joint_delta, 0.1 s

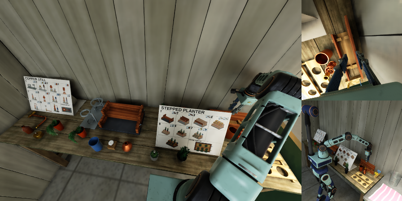R joints 37 58 5 59 -1 58 -123, 597 -368 149, 11 0 -99, 99 -1 11, 34. Torso joints 420. Base. Camera 1 147 759, 70 11 -71, 15 -99 0

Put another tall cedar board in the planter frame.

R499500499505499492501500 B500500500
